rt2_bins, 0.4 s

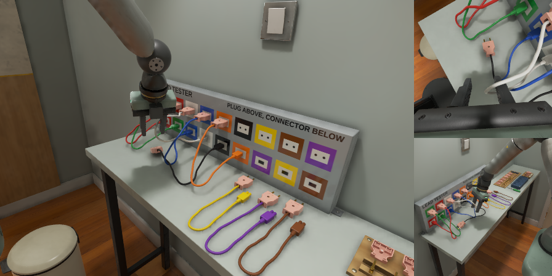R 517 17 128, 14 32 -94, 91 -41 0, 42. Camera 154 -543 403, 66 63 -41, 70 -71 4

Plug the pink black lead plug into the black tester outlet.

0 128 128 130 126 129 129 157
